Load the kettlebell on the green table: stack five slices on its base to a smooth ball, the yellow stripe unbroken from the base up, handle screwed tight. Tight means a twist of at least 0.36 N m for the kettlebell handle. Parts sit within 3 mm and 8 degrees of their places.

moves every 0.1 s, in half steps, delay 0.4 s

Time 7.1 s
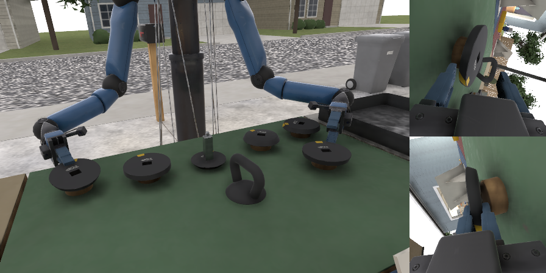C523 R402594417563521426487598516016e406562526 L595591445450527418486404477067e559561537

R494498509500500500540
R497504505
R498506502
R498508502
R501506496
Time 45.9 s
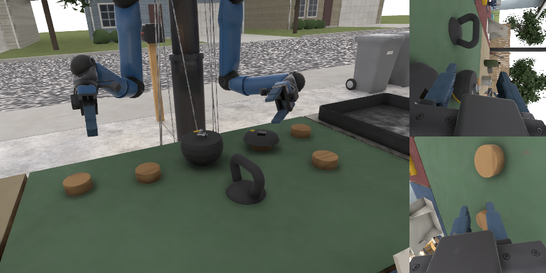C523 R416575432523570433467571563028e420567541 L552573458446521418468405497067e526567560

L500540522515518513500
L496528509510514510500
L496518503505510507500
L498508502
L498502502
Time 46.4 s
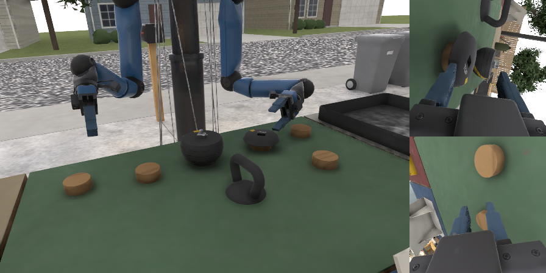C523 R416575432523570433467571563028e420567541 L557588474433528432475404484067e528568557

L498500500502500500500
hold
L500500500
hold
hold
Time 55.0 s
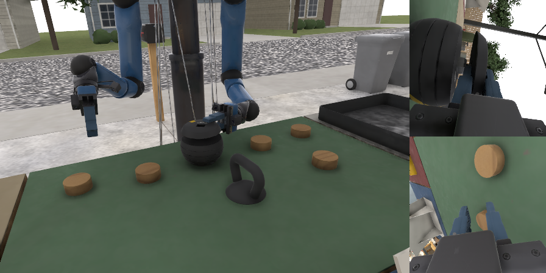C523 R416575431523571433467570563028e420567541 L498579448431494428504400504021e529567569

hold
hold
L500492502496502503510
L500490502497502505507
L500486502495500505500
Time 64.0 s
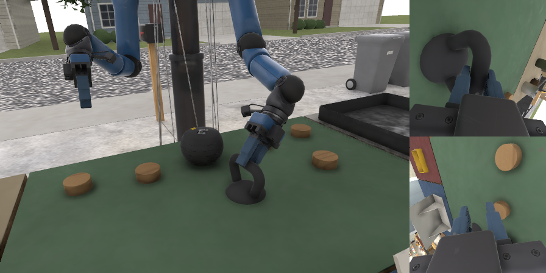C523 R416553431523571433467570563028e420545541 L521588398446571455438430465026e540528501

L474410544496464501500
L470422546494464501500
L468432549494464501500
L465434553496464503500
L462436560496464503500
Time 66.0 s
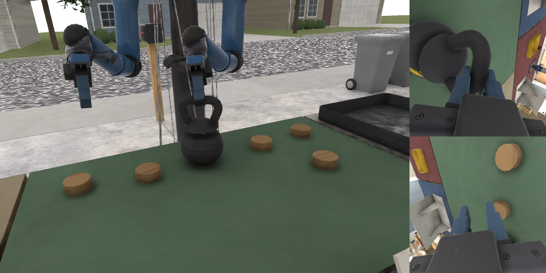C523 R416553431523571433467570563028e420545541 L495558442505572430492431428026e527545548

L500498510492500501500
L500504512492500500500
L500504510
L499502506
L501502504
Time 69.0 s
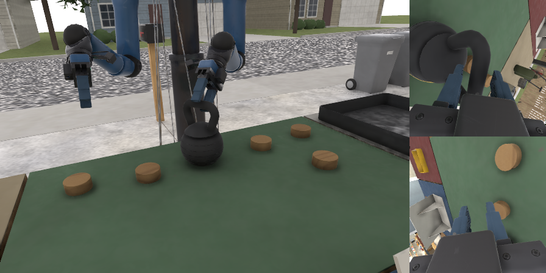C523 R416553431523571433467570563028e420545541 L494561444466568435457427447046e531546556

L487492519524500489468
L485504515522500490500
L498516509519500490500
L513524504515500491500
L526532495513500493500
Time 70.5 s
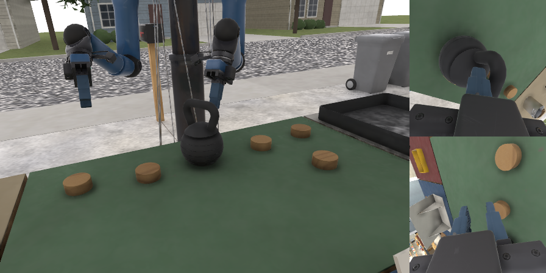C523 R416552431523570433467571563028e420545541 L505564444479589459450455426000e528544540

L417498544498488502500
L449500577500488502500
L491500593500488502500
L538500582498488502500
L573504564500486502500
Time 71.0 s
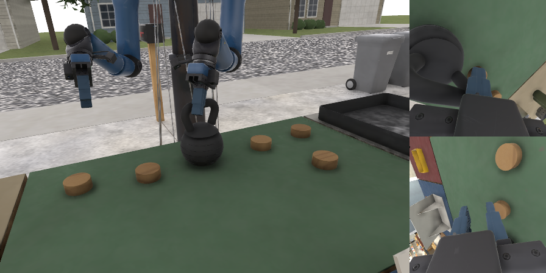C523 R416553431523571433467570563028e420545541 L489564433483589457459454421000e522541528

L589502520501486504500
L592502479500488502500
L570500440502486500500
L535500414502486502500
L489500410500488502500
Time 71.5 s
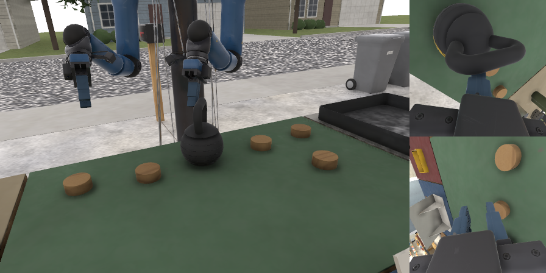C523 R416552432523570433467571563028e420545541 L490564453487588455470453417000e527545546

L450498420498486500500
L421498458498486500500
L408498499498488502500
L414500543498488502500
L443498574500488500500
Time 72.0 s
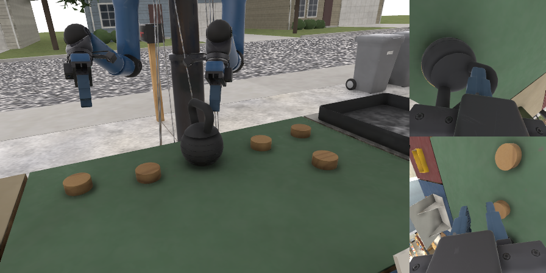C523 R416552432523570433467571563028e420545541 L503565437490588454481453413000e526543535

L488500588500488502500
L533502587501486504500
L571502562501486504500
L590502526500488502500
L589502487500488500500
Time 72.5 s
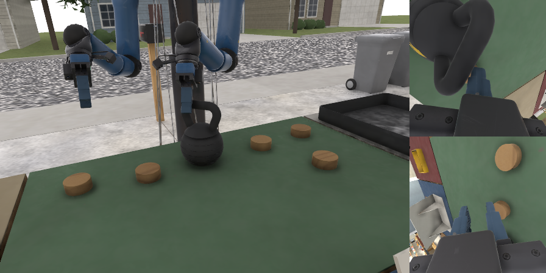C523 R416553431523571433467570563028e420545541 L483564440495588453493453412000e520542534

L571500456500488502500
L544500441500490500500
L517500440500492500500
L502498447500494500500
L495498462500496500500
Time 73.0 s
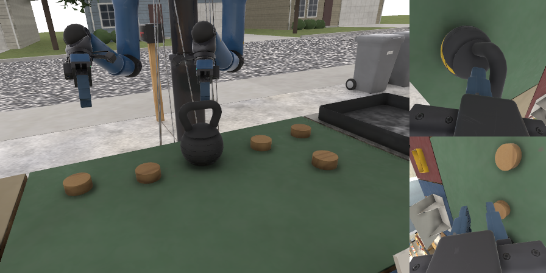C523 R416552432523570433467571563028e420545541 L500565452499588452505452412000e528545547

L497500482
L499498496
R500498502
hold
hold
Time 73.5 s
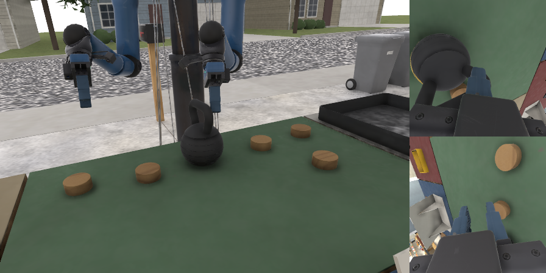C523 R416553431523570433467571563028e420545541 L505565438501588453511453412000e525543536

L500500500500498500500
L495500493
L482500479500496500500
L466500470500494500500
L447500469500494502500
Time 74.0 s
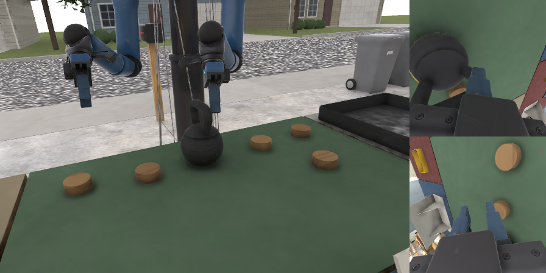C523 R416552432523570433467571563028e420545541 L505565437501588453511453413000e525543535

L430500485498492502500
L417502512498488502500
L427500546500488502500
L453498576500488502500
L489502594500488502500
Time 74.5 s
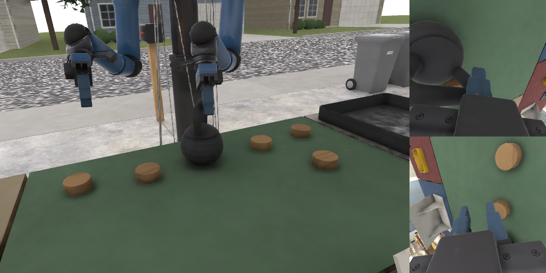C523 R416552432523570433467571563028e420545541 L499565432503588453516453413000e522541529

L532500585500488502500
L566500561500488502500
L588502526500486502500
L589502487502486502500
L574500449500488502500
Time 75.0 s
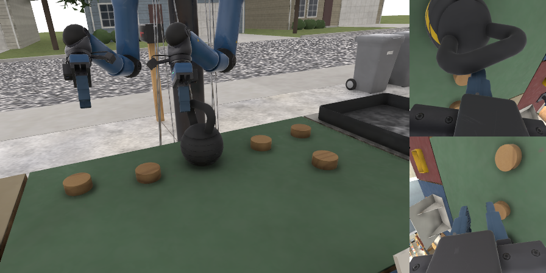C523 R416553431523571433467570563028e420545541 L484565445507588453526453416000e519543536

L545498424500488500500
L506500411500486500500
L466500419500486500500
L432498444500488502500
L410498478498488502500
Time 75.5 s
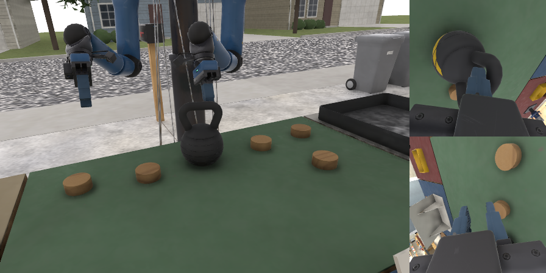C523 R416552432523570433467571563028e420545541 L504565448510588454537454419000e526545543

L413500523498488500500
L433500557498488502500
L459502587501488504500
L500498587500490502500
L534500573500492502500
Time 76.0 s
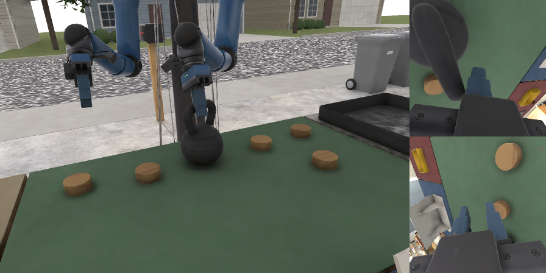C523 R416552431523571433467570563028e420545541 L493565432515589456547455424000e517539525

L550502550
L557502530
L549500511
L537500501
L520486498
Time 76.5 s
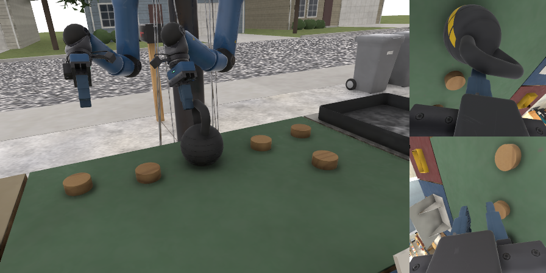C523 R416552432523570433467571563028e420545541 L487565451517589457555455430000e518543537

L508464499
L496452489500498498540
L482454471500498498540
L477472464500500500540
L480498469500500500540
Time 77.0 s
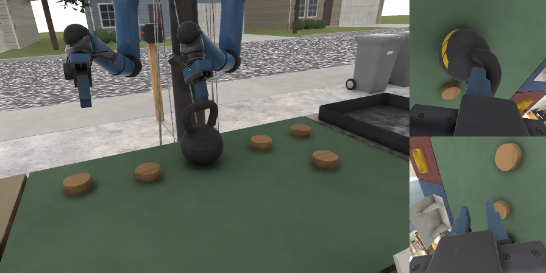C523 R416552431523570433467571563028e420545541 L498564454517589458556456430000e524544542

L488508482500500500530
L495504495
L500500500
hold
hold
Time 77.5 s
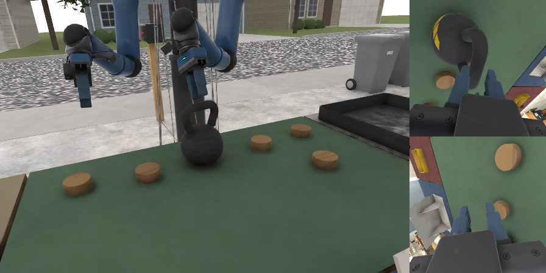C523 R416553431523570433467571563028e420545541 L494556447518589458556456430035e518542533

L502516491502504498500
L505534485502506498500
L507536484
L508530486
L505516493
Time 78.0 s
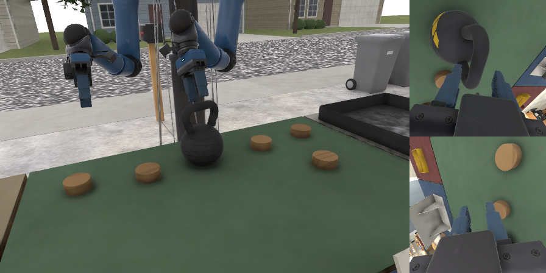C523 R416552432523570433467571563028e420545541 L494557447518589458556456430050e518542533

hold
hold
L498500500500500500460
L500500500500500500460
L500498500500500500460
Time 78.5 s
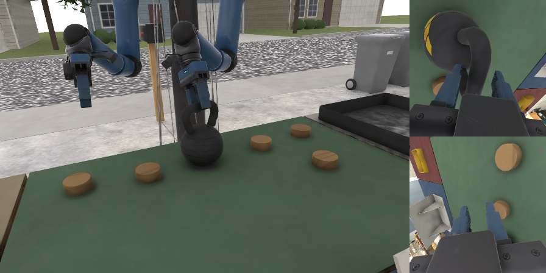C523 R416552431523570433467571563028e420545541 L495565443518589458554456428050e519542533

L500498500500500500460
L500500500500500500468
hold
hold
hold
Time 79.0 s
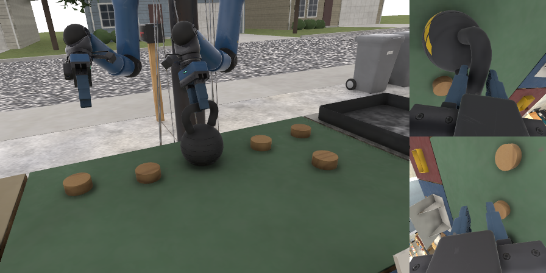C523 R416552431523570433467571563028e420545541 L495565443518589458554456428027e519542533

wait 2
L502498498500512500500
L500498498500526500500
L500498498498532500500
L500498498498534500500
L500498498500534500500
L500498498500534500500
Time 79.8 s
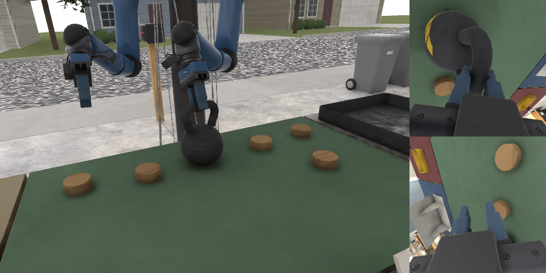C523 R416552432523570433467571563028e420545541 L495565443516589458551456426026e520542533

L500498498498536500500
L500498498498536500500
L500498498500534500500
L500498498500534500500
L500498498500534500500
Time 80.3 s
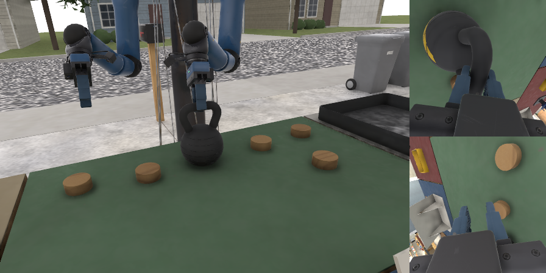C523 R416552432523570433467571563028e420545541 L494565443502589455525456414026e523543537

L500498498498534500500
L500498498498530500500
L500498498500526500500
L500498498500522500500
L502498498498518500500
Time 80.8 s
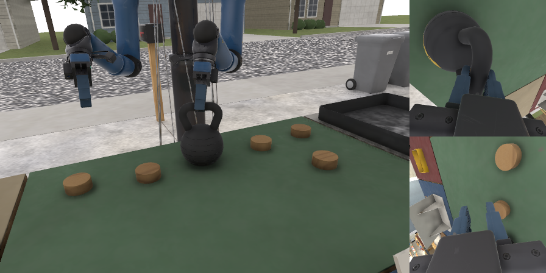C523 R416552432523570433467571563028e420545541 L494565443486589457495456410026e525544538

L502498498
L502498498498506498500
hold
hold
L502498498498506498524
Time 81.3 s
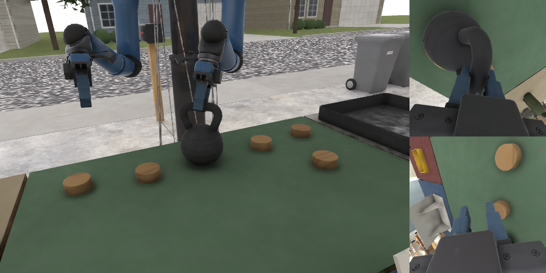C523 R416552432523570433467571563028e420545541 L494565443477589461476456413026e526544537

hold
hold
hold
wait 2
L501492504
L504480509
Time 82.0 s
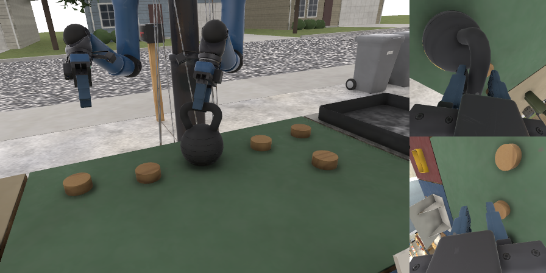C523 R416552431523570433467571563028e420545541 L494565443476589461474455414046e526544537

L509468515
L512456520
L512444518494500501500
L506432509483498505500
L503422504475498507500
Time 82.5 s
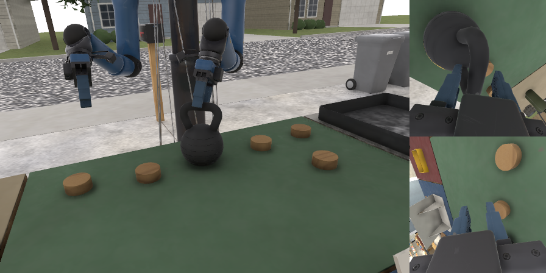C523 R416552431523570433467571563028e420545541 L494562444476589461473455415050e526544537

L502414500471500508500
L499416496473500507500
L499426494477500506500
L497448493483500505500
L494478489
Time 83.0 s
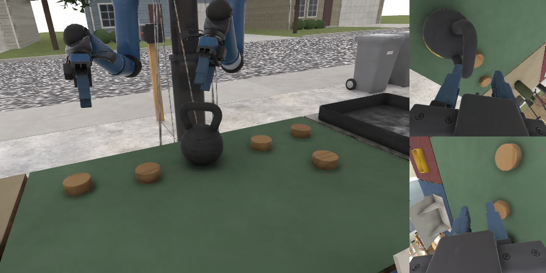C523 R416552431523570433467571563028e420545541 L496546447474583450476445420050e527544539

L494496491498502500500
hold
hold
hold
hold
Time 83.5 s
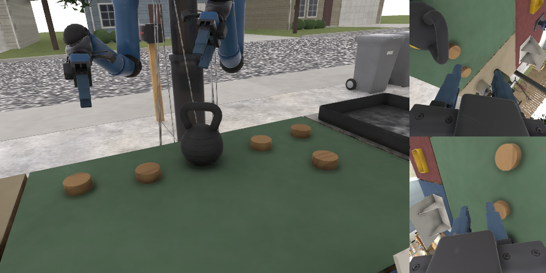C523 R416552432523570433467571563028e420545541 L496529446470571436479430432050e527544538

hold
hold
hold
hold
hold
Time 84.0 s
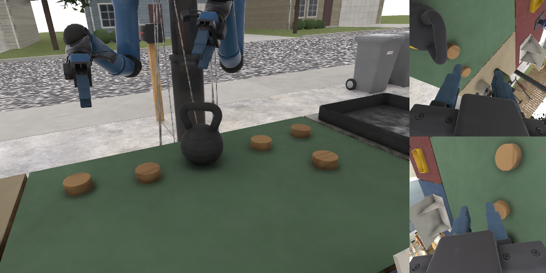C523 R416552432523570433467571563028e420545541 L496529445469571436478430432050e527544538

hold
hold
hold
hold
hold
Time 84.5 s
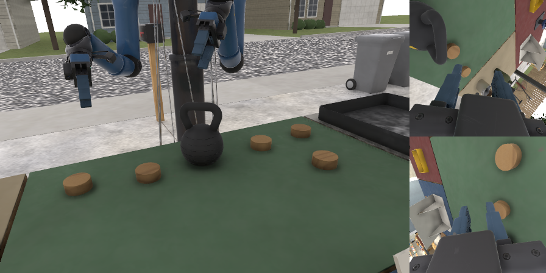C523 R416552431523570433467571563028e420545541 L495529445469571436478430432050e527544538

done
